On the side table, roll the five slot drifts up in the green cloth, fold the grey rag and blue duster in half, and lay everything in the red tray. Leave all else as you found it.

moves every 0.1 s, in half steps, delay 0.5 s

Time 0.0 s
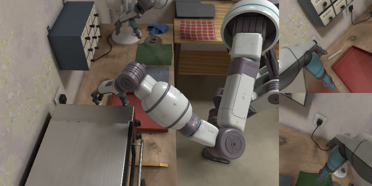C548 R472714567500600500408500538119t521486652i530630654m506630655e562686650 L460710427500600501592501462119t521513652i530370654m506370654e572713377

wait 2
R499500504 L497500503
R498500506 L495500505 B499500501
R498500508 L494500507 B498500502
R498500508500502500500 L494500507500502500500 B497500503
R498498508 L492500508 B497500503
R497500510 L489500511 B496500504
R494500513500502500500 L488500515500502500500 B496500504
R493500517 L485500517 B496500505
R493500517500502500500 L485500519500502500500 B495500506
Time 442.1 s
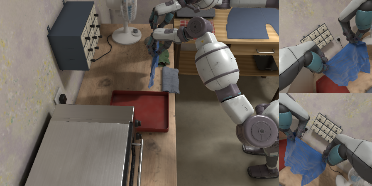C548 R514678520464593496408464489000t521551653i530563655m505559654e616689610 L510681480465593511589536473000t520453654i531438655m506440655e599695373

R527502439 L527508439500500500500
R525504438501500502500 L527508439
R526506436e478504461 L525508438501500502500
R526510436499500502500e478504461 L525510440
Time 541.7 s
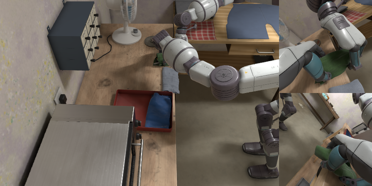C548 R550758555476597497514500401025t522534653i529572653m505588655e651691638 L527752557503600500502500400058t521484653i530405655m506406655e579688433

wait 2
R500498500 L502504501t501489499m500503499
R500496500 L502506501t501493500i499503500m500500499
R498494499 L504506499t501498500i500497500m500496500
R498492501 Lt501500500i500495500m500494500
R498490501 L504504501i500495500m500495500
R500490500 L504502501m500497500
R500490500 L506502500502498501500i500498500
R498490499i500498500 L506502500i500500499
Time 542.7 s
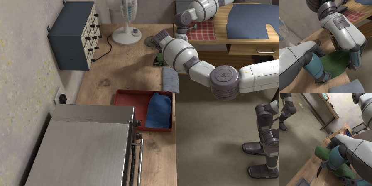C548 R550758555476597497514500401025t522534653i529572653m505587655e651691638 L527752557503600500502500400060t521484653i530404655m506404654e579688433

R498488499 L504502499i500501500
R500488500 L506500502501500498500t501498501m500502500
R499488502t499501500 L506500502
R498488499t499498501i500501500m500499500 L506500502
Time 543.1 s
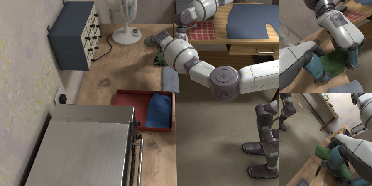C548 R550756555476597497514500401020t523537652i529571653m506585654e651690638 L528753557503600500502500400067t521486653i530399655m506398655e580689432

R498488499 L504500501t500496500i500502500m500501500
R500490500t500501500i500499500m500498500 L504500501t500493499i500504499m500502499
R500492500t500504499 Lt500490499i500506500m500503500
Rt500505499i500497499m500498500 L502500501i500505500
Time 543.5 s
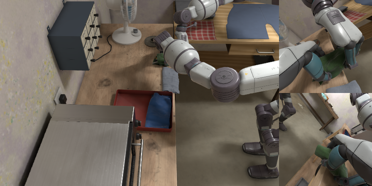C548 R550754556476597497514500401016t522539652i529570654m505583654e651690639 L529753557504600501503501400067t521486654i530400655m506398655e580689432

Rt500506499i500496499m500498500 L502500501t501494500i500503500m500503500
R500498500t500506499m500498500 Lt501496500
Rt500506499i500496499m500498499 L500500500498498499500t501497500i500502500
Ri500496499m500497499 Li500501500
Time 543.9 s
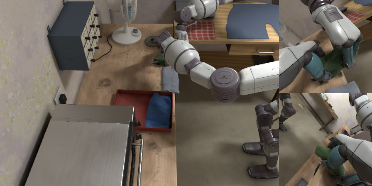C548 R549752556476597497514500401018t522537653i529570654m506581654e651689639 L530753557504600501503501400061t521482653i530403654m506399654e580689431

Rt500505499 Lt501498500
hold
Rt500504499i500498500m500497500
Rt500504499 Lt500499500m500502500
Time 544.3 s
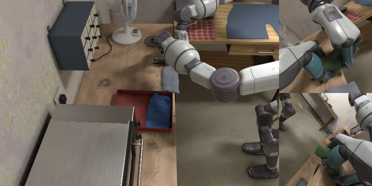C548 R549751556476597497514500401013t522541652i530568653m506580654e651689639 L530753557504600501503501400060t521482653i530404655m505400654e580689431

Ri500498500
Rt500505499i500497499m500497499
R500500500
R500502500 Li500499500
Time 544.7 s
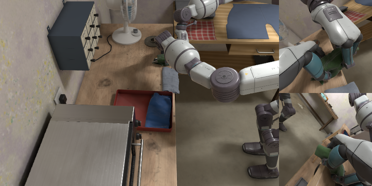C548 R549751556476597497514500401009t522543652i530566653m506579654e651689639 L530753557504600500504500400060t521482653i530404655m505400654e580689431

hold
Rm500497500
Rt500504499
L500502500500500500500
